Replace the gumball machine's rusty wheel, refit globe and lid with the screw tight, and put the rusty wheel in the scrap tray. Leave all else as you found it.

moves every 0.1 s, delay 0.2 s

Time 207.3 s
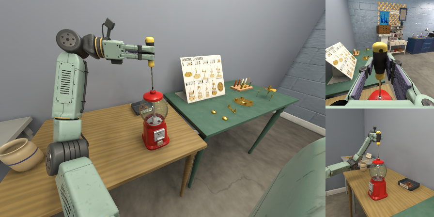C533 R486511366599510513513501401031e424578305

R501503500500512499500
R501503500499505499500
hold
hold
R501499501499496500500
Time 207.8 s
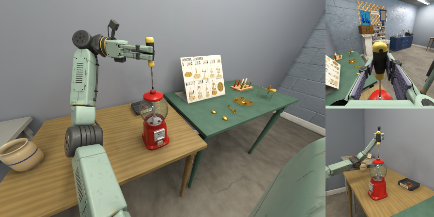C533 R486511366599510487487502401031e433572313

R501495501499492500500
R500494499499486499500
R500496498500482500500
R499498498500480500500
R499499499500480500500e479515478
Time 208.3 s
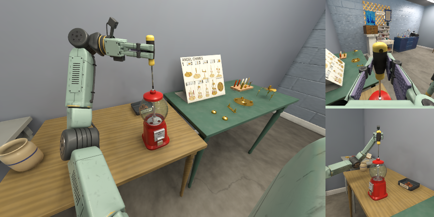C533 R486510366599510498498500400031e429573310

R500500499500480500500
R500500499500480500500
R500500498500480500500
R500500498500480500500
R500500499500481500500
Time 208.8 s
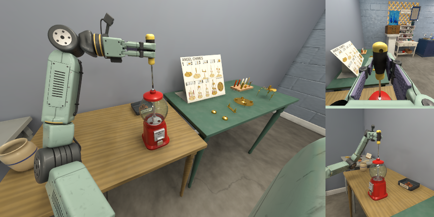C533 R487509365593511534535500406031e418579298

R500500499500481500500
R500500499500480500500
R500500499500480500500
R501500499500480500500e489478469
R501500499500480500500
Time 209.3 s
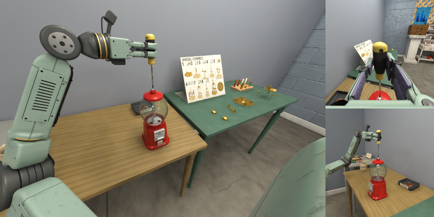C533 R487509365575510566566500425031e408576282

R501500499500480500500
R500500499500480500500
R500500499500480500500e503465478
R501500499500480500500
R501500499500480499500
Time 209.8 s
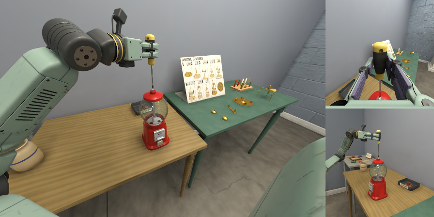C533 R487509365546510588589501454031e405561266

R501500499500480499500
R501501500500482500500e513473505
R501501500500486500500e510486514
hold
R500500500500498500500
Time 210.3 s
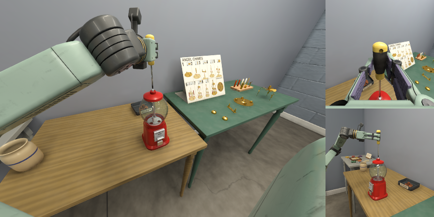C533 R487510364512510599599501488031e410543262

hold
R500500500
R500501500
R500504500499500500500
R500507500499501500500
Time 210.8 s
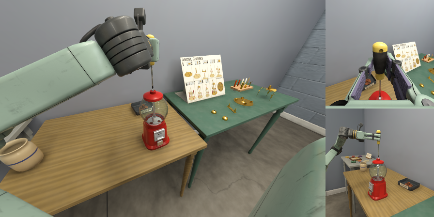C533 R488510364506510599600501494031e412542264

R499506501499508500500
R499504501499516500500
R498503501499520500500
R499503501499521500500
R499503501500521501500
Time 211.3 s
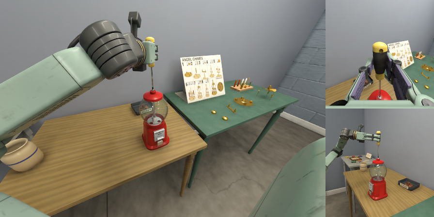C533 R487511364521510597598501479031e409548264

R499503501500521501500
R499503501499521500500
R499503502499521500500
R500503502500521500500
R500503502500521500500
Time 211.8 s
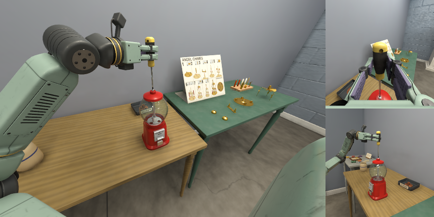C533 R487511364555510583583501445031e405567270

R500503502500521500500
R500503502500521500500
R500503502500521500500
R500503502500521500500
R501503502500520500500
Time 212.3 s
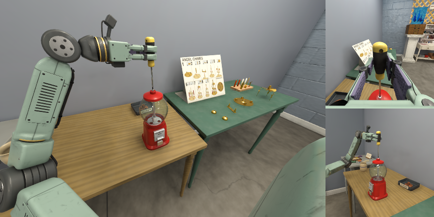C533 R486511365582510557557501418031e409579285

R501503502500521500500
R501503502500521500500
R501503502500521500500
R501503501500520500500
R501503501500521499500
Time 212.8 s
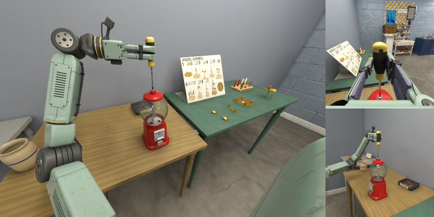C533 R486511366597511523523501403031e419580300

R501503502499521499500
R502502502499519500500
R502499501499508500500
R501496500500496499500
R500494499500487499500
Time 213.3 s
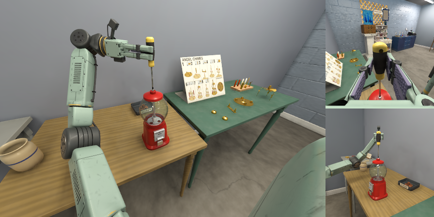C533 R486511366599511489489501401031e431572312

R500496498500483499500
R500499499500480500500
R499500499500479500500e478515478
R499499499500480500500
R499499499500480499500
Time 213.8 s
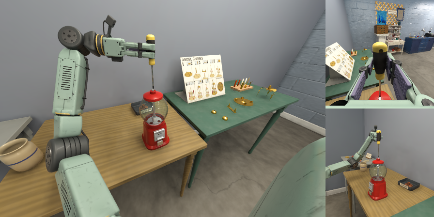C533 R487510366598511517517501401031e424576305

R500500499500480500500
R500500498500480500500
R500500499500480500500
R500500499500480500500
R500500499500481500500
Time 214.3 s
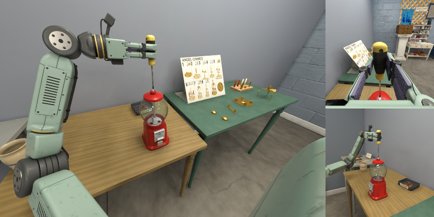C533 R487510365585511551552501414031e413580292

R500500499500480500500
R500500499500480500500
R501500498500480500500
R501500498500480500500
R501500499500480500500
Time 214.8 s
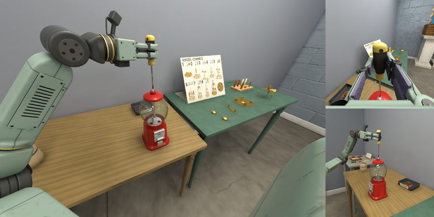C533 R487510365561510579579501439031e406571275

R501500500500480500500e505464478
R501500500500480500500
R501500499500480499500
R501500499500481499500e513469499
R501500499500483500500e511481513
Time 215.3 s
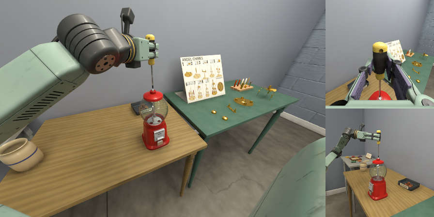C533 R487509364528510595596501471031e407551261

R500501500500487500500e509490518
R500501500500493500500
hold
hold
hold
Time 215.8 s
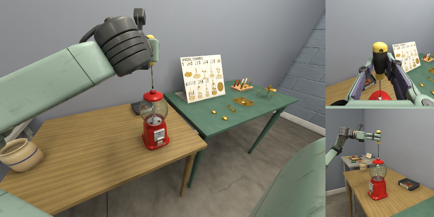C533 R488510364506510599600501494031e412542264

R500504500499500500500
R500507500499501500500
R500506501499508500500
R499504501499516500500
R498503501499520500500
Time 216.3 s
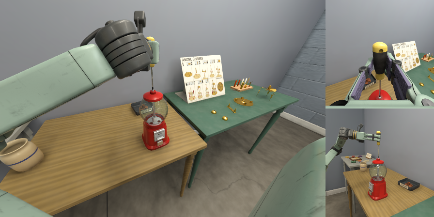C533 R488511364508510599600501492031e411542264

R499503501500521500500
R499503501500521501500
R499503501500521500500e496538517
R499503502499520500500
R500503502499521500500
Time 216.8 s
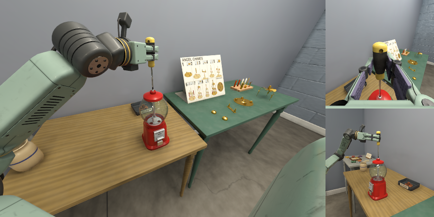C533 R487511364542510590591501458031e405560266

R500503502500521500500
R500503501500521500500
R500503502500521500500
R500503502500521500500
R500503502500521500500
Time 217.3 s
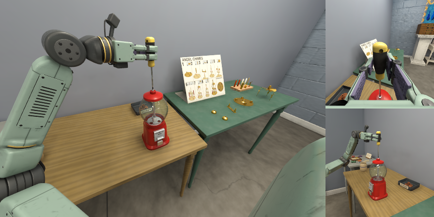C533 R487511365572511569569501427031e407576279

R501503502500520500500
R501503502500521500500
R501503502500521500500
R501503502500521499500
R501503502500521499500
